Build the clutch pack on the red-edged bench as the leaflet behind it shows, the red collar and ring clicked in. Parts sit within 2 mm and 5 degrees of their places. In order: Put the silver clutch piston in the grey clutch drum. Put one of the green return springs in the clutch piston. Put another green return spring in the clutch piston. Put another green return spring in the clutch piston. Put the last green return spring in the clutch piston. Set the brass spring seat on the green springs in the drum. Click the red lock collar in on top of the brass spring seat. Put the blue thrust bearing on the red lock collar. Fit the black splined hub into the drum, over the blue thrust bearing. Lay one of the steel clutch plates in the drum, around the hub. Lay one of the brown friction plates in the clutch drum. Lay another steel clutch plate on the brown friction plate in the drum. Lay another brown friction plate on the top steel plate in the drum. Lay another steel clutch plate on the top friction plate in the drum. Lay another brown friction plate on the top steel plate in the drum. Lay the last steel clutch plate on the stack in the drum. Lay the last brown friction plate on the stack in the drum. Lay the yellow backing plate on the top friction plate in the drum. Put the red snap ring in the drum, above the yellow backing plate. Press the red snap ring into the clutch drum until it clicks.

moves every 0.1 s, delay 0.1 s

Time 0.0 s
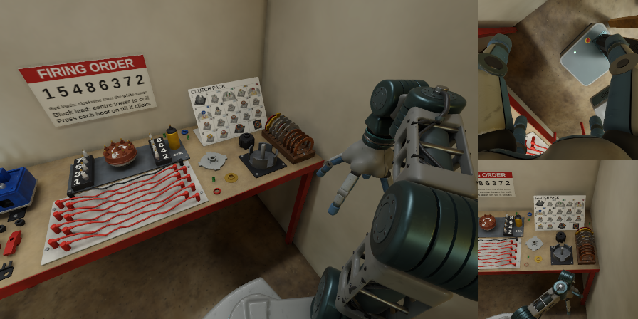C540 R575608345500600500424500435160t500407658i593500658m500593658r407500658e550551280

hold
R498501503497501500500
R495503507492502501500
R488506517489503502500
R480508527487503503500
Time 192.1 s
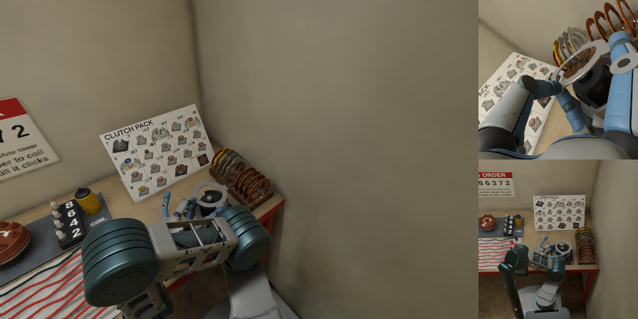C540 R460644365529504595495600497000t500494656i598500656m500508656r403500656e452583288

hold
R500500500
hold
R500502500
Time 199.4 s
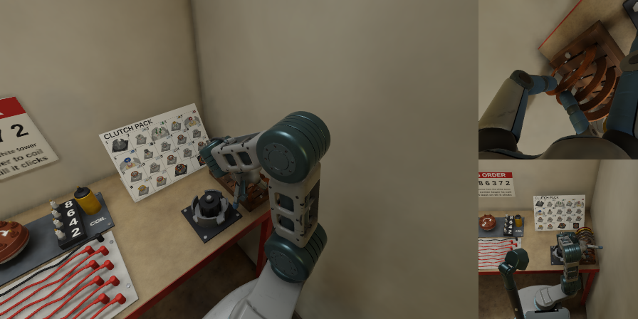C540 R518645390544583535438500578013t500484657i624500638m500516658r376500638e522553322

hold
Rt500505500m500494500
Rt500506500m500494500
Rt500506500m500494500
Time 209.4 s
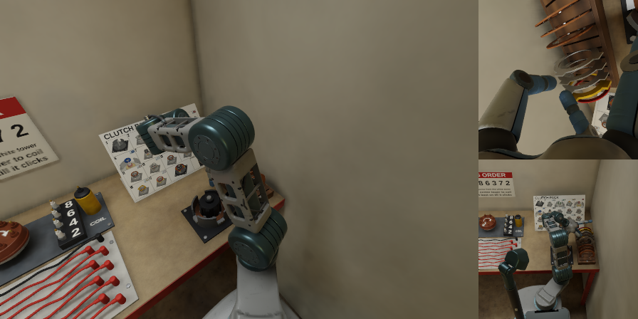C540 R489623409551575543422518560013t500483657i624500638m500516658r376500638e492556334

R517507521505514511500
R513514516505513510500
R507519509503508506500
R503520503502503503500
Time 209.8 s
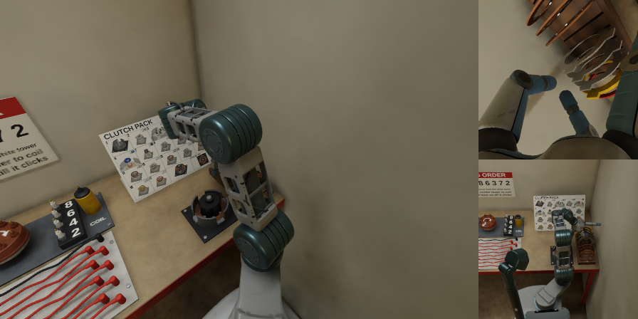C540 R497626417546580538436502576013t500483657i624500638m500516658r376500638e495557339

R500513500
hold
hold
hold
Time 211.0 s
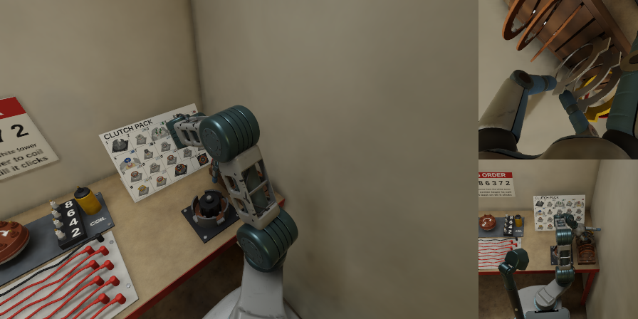C540 R497639419547580536438501579012t500483657i624500638m500515657r376500638e494559342

hold
Rt500505500
Rt500505500m500495500
R500500500t500505500m500495500
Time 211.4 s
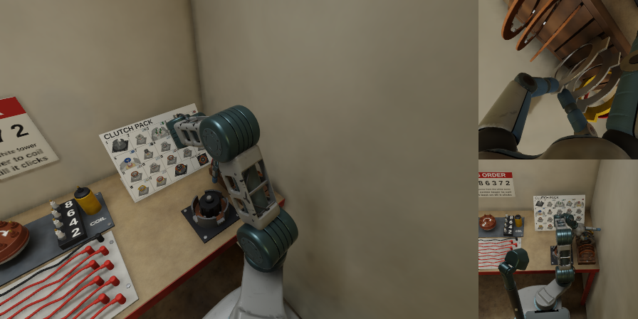C540 R497639419547581536438501579004t500489658i624500638m500511657r376500638e494559342

Rt500505500
Rt500506496m500490494r501500501
Rt500519486i497500503m500471478r503500503
Rt500530475i494500506m500456458r506500506
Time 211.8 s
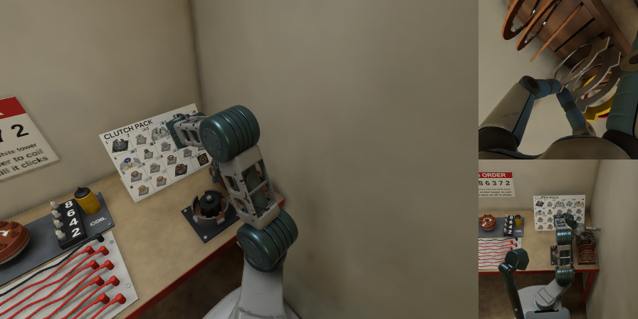C540 R497639419547581536438501579000t500492658i624500638m500509658r376500638e494559342

Rt500533472i493500506m500455453r507500506
Rt500532474i492500506r507500506
Ri493500506m500456454r507500506
Ri493500505r507500505
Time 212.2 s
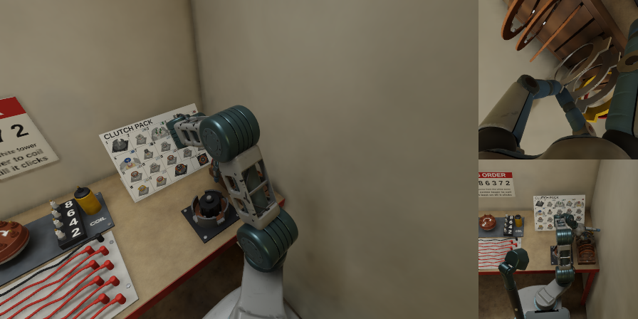C540 R497639419547581536438501579000t500493656i616500645m500507656r384500645e494559342

Ri493500505
Ri494500504r504500503
R500497500i494500504r505500503
R500487500i495500503r505500503
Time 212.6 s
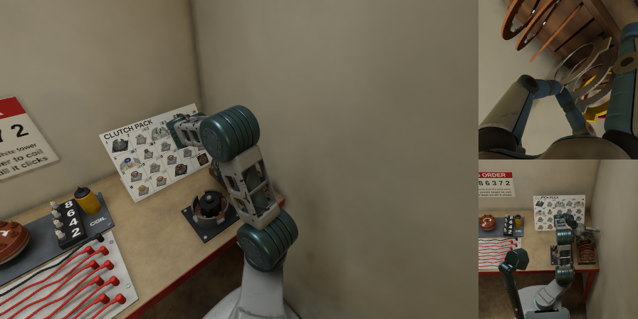C540 R497639419547581536438501579000t500493656i609500650m500507656r390500649e494559342

R500476500500499500500
R500471498500497500500r504500502
R500472496500494501500i497500501r504500502
R499476493500489502500
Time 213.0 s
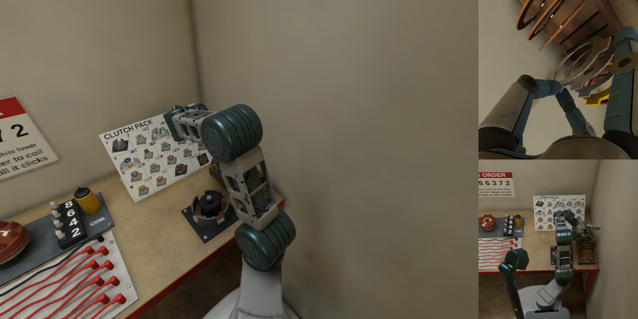C540 R497629418545581538436501577000t500493656i604500653m500507656r395500652e495558340

R500481489501484503500i497500502r504500502
R499485485501481503500i495500502r504500502
R498486482500480503500
R497488480499480502500i498500501m500455454r503500501e539495474
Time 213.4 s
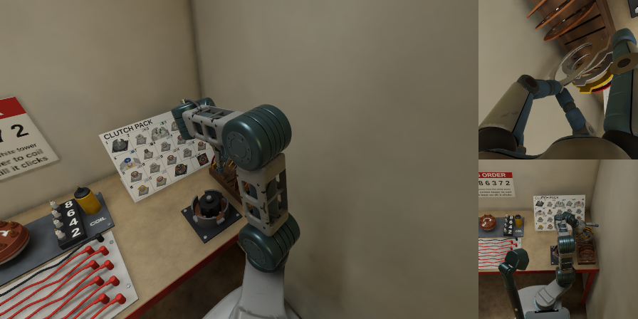C540 R496622414532582548419497559000t500493656i600500655m500507656r399500655e507553329

R496489479499480501500i498500501r503500501
R496491477499480499500
R494493476498481498500
R492495474497481496500
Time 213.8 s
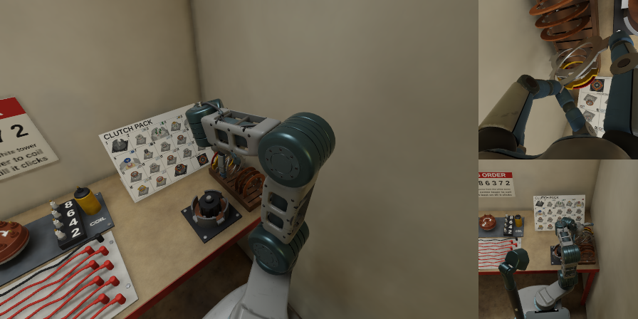C540 R493617404517582554406498533000t500493656i598500656m500507656r403500656e522551318

R492497474497482494500
R490500473496482492500
R489503473496483490500
R488505474496485488500
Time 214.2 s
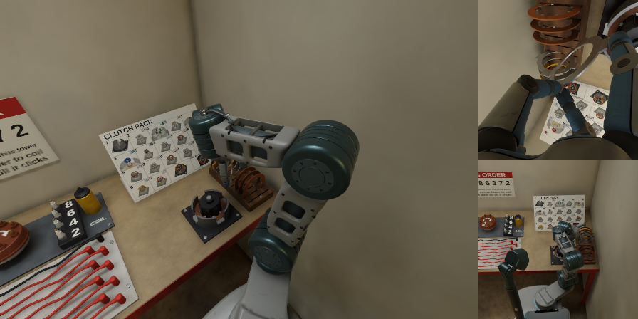C540 R489617393510584554401508506000t500493656i597500656m500507656r403500656e530552312

R487507475497486487500
R486509477497488485500
R487510478498489484500
R486511480499490483500
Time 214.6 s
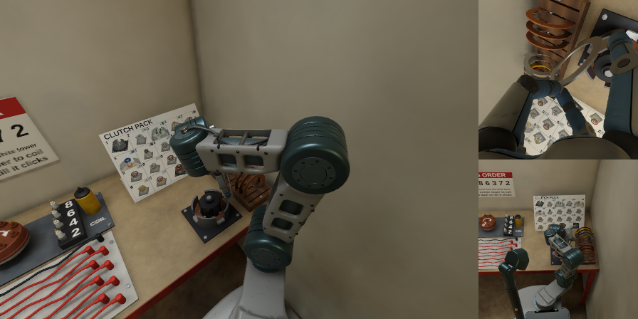C540 R484620383516583553405527486000t500493656i597500656m500507656r403500656e528552315

R486512481500491482500
R486513483502492481500
R486513484503493481500
R486513486504493482500
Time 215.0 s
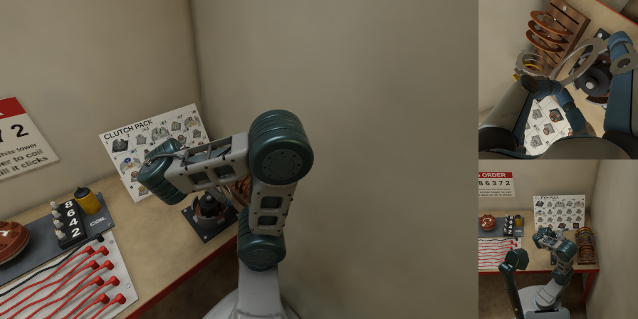C540 R478625375530577557418551474000t500493656i597500656m500507656r403500656e515551320

R487514487504493482500
R487514488505493482500
R488513489507493483500
R488513490508493483500
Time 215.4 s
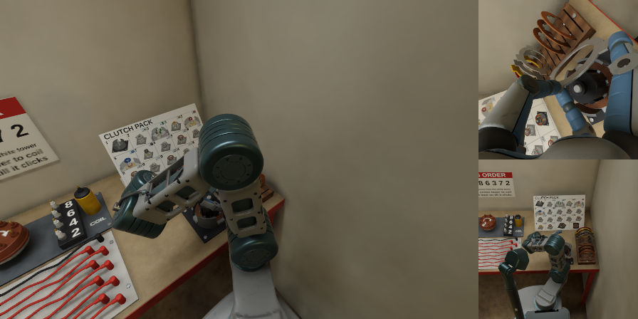C540 R473631370542563565438573471000t500493656i597500656m500507656r403500656e495552318

R489513491508492484500
R488513492508492484500t500531475m500455453
R489512492509492485500
R489512493510491486500
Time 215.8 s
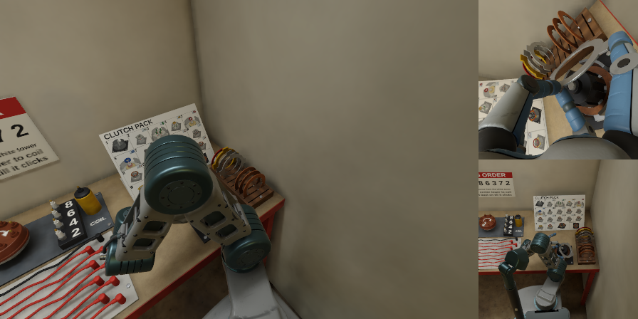C540 R468636367547543577460588475000t500493656i597500656m500507656r403500656e474557311

R490512494511490486500e466528471
R490512495511490487500
R491511496510489488500
R490510496510489488500
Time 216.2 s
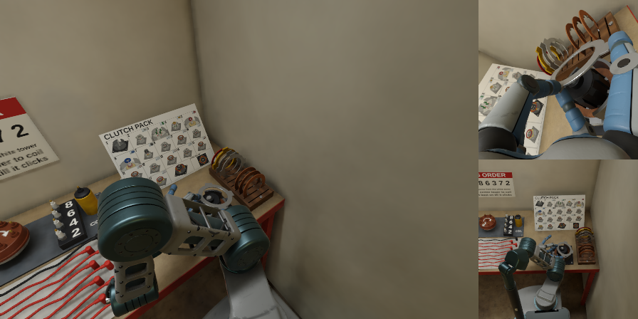C540 R463640365541521589482597486000t500493656i597500656m500507656r403500656e458569299

R491509497510489490500
R493508498508491492500
R496505499506493494500
hold
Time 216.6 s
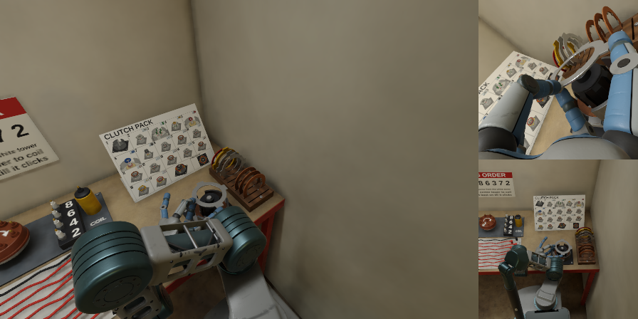C540 R460643364529503596497600497000t500493656i597500656m500507656r403500656e450582287

R499501500
hold
hold
R501512499500498500500
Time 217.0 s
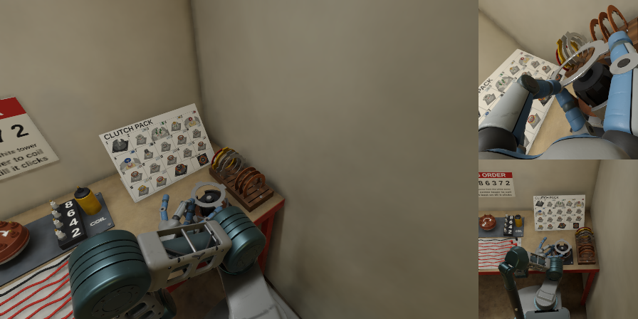C540 R459644364527502596498600499000t500493656i597500656m500507656r403500656e450584285

R502523499500497500500
R501526499500498500500
R500524500499499501500
R500522500497500503500
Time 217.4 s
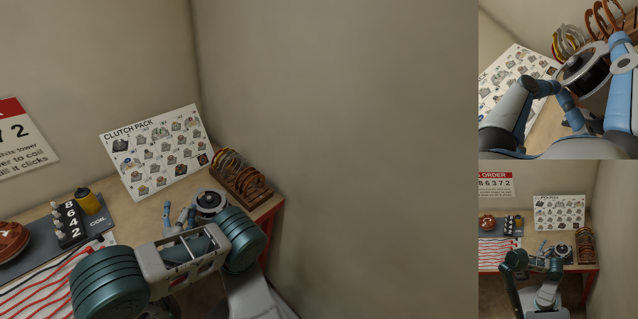C540 R460653364524502597498600498000t500493656i597500656m500507656r403500656e448591282

R501519500497500504500
R501512500497500504500
R500505500496500504500
R500502501495500504500
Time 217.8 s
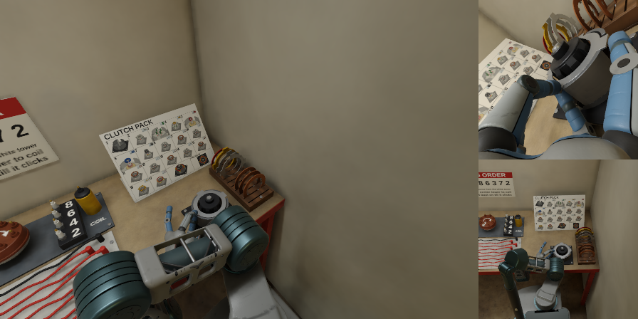C540 R460660364524507597493600495000t500493656i597500656m500507656r403500656e448595282

R500502501496500504500t500530476m500455452
R500501500496500505500
R500501500496500504500t500523483m500462466
R500500500495500503500t500508495m500485491
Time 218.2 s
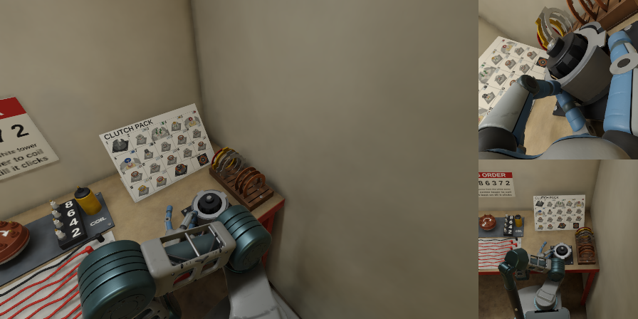C540 R460661364523514596486598489000t500493656i597500656m500508656r403500656e450591284

R500498500494500502500t500499500m500501500
R500497500494500502500t500497500m500504500
R500497501495500501500t500496500m500505500e510487510
Rt500494500i513500493m500506499r487500493
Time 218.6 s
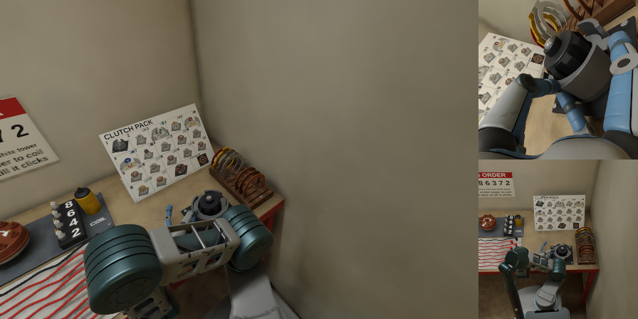C540 R460660364523522595483597481002t500490656i597500656m500511657r403500656e453584288

R500500500t500495501i515500491m500506500r485500492
Rt500496501i515500491m500505500r481500488
Ri514500490r484500489
Ri512500491m500501500r487500490
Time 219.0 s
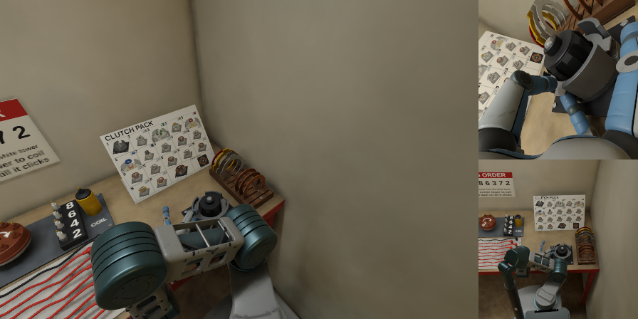C540 R460662364523524594483596480015t500485657i611500648m500519657r387500647e455585289

Ri510500492m500499500
Ri507500494m500498500r496500496
hold
R499500500499500501500m500497500
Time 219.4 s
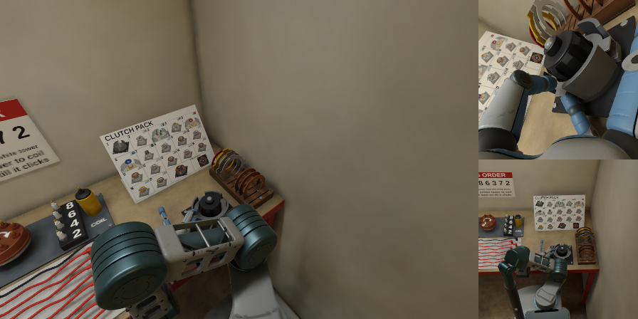C540 R459662364523524594483597480016t500484657i623500639m500519658r377500639e455585289

R498501499494500502500m500497499e510488510
R496502498490500502500m500496499
R494501497487500503500
R492499495485500503500
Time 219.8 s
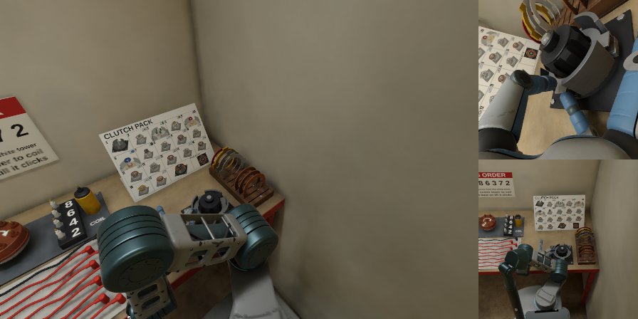C540 R458661363522534592481594470014t500484657i624500638m500517658r377500639e458578292

R491498494484500503500
R490492494486501504500m500499500
R490482494493504506500m500501500
R493474496499508507500
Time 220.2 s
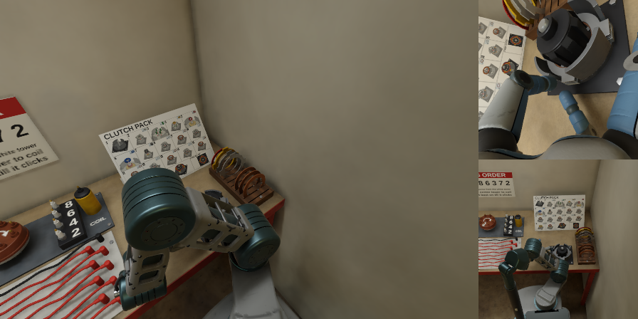C540 R454659361520553582475584452012t500484657i624500638m500515657r376500639e467567301

R502474502502512509500
R511477508504514510500
R518481512505515511500
R520485512505516511500
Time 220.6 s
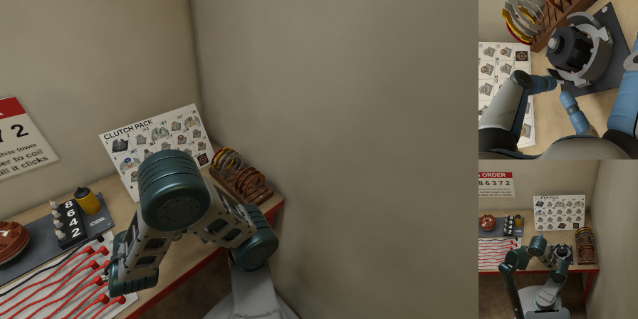C540 R456648362527554580456581461013t500484657i624500638m500516657r376500639e473561306

R522487513504516511500
R521488514504515511500
R522488514504515511500
R522489514504516511500
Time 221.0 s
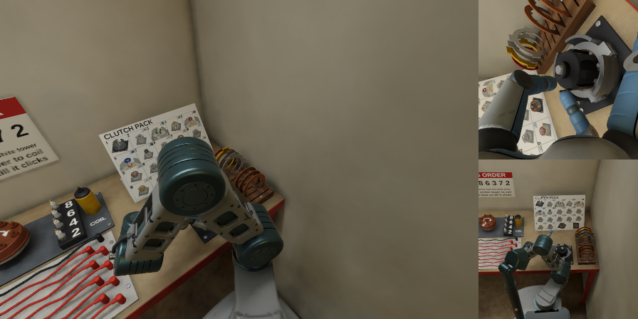C540 R465643367536554576436573478013t500484657i624500638m500516657r376500639e479558311

R523490515504516511500
R523490515505515511500
R522490514505515511500
R523490514504515511500
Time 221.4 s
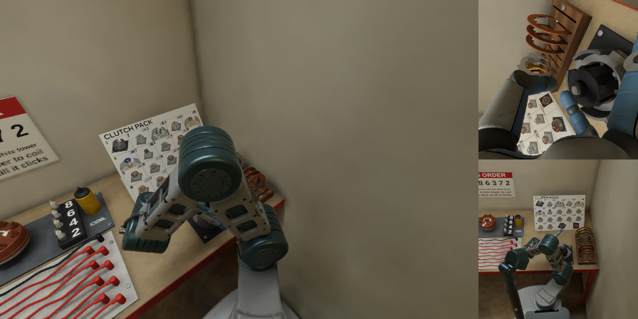C540 R475638373544556570422562499013t500484657i624500638m500516657r376500639e486556315

R523491515504515512500
R523491515504516512500
R523491515504516511500
R523491515504515511500
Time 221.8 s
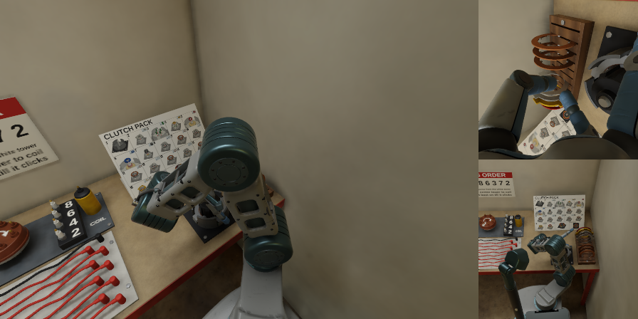C540 R485635379549561563415547521013t500484657i624500638m500516657r376500639e495555319

R524492515504515511500
R524492515504515511500
R523493515504515511500
R523493515504515511500
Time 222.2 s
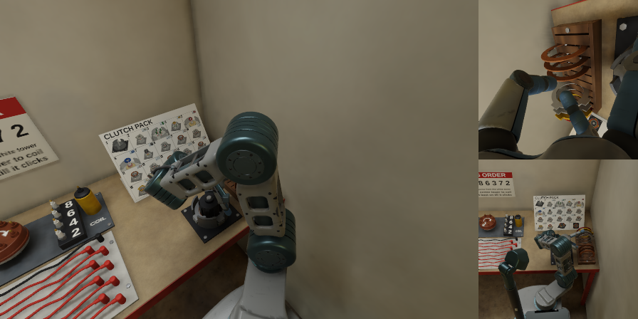C540 R496631385552566555415531543013t500484657i624500638m500516657r376500639e503553322

R524494515504515511500
R524495515504515511500
R524498515504515511500
R523502514504515511500
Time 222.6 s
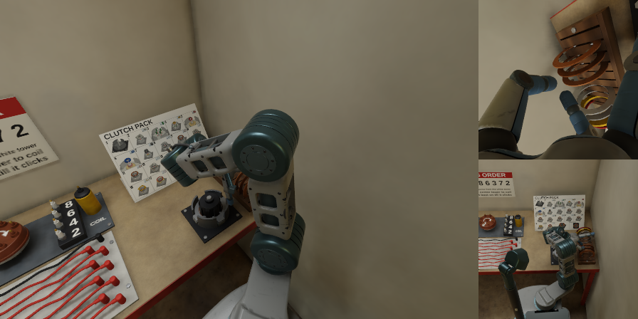C540 R506629391552571547424515563013t500484657i624500638m500516657r376500639e510553323

R519508512504515511500
R514514509504513509500
R507518505502507506500e504504504
R502518501501502503500e502505503
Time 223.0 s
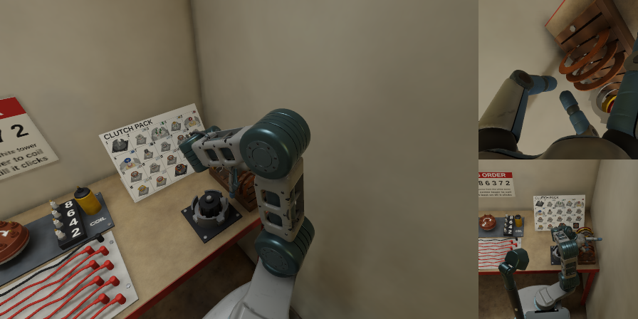C540 R514634396551576540437501578013t500484657i624500638m500516657r376500639e514553324

R501511499
hold
hold
hold
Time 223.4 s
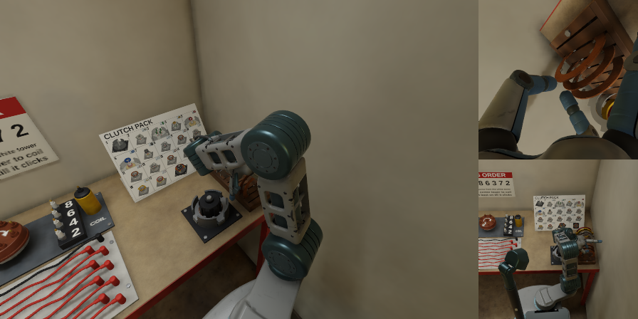C540 R514638396550577540438500578013t500484657i624500638m500516657r376500639e515554325

hold
R499507502499500499500
R498515503498501498500
R498517503498501498500
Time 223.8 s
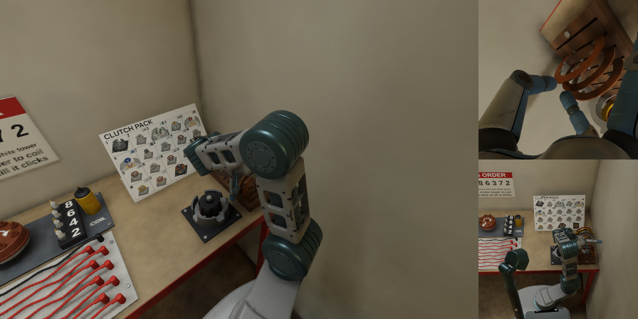C540 R514640396551577540438501578013t500484657i624500638m500516657r376500639e514554326

R499514501
R500508499
hold
hold
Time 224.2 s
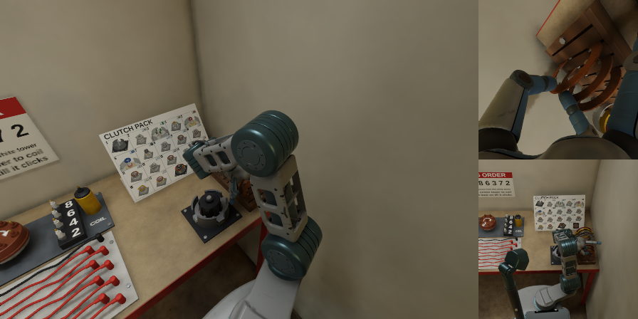C540 R513644396552576538438503579011t500484657i624500638m500515656r376500639e511556329

Rt500504500m500498501
Rm500498501
Rm500497501
Rt500504500m500496500
Rt500504500m500496500
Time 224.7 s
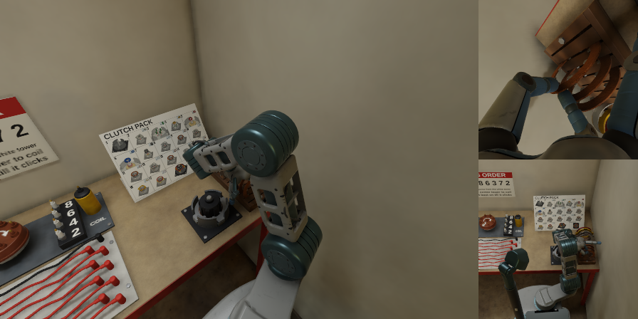C540 R513644396552577538438503579006t500488657i624500638m500512657r376500639e511556328

Rt500504500m500495500
Rt500501500m500499500
Rt500512492i497500503m500480487r501500501
Rt500525482i493500506m500463469r504500504
